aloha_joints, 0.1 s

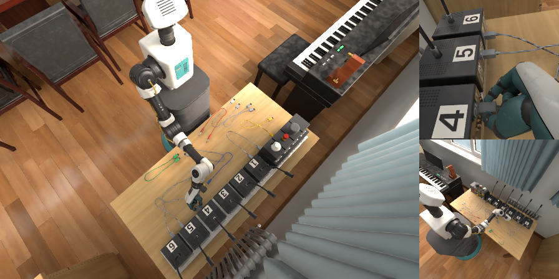R joints 27 6 73 -38 -71 126, 598 -397 54, 69 -10 -72, -27 -96 -12, 2, tips 8 37 122, 15 62 125, 6 45 63, -10 43 56, -22 42 51. Torso joints 325. Base. Camera 660 -373 1199, -25 24 -94, 69 72 0
[0.476, 0.100, 1.265, -0.662, -1.239, 2.200, 0.02, 0.008, 0.037, 0.122, 0.015, 0.062, 0.125, 0.006, 0.045, 0.063, -0.010, 0.043, 0.056, -0.022, 0.042, 0.051, 0.325, 0.000, 0.000, 0.000]

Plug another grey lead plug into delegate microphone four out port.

[0.483, 0.102, 1.253, -0.660, -1.223, 2.205, 0.00, 0.015, 0.054, 0.116, 0.019, 0.041, 0.117, 0.006, 0.045, 0.063, -0.010, 0.043, 0.056, -0.022, 0.041, 0.051, 0.325, 0.000, 0.000, 0.000]
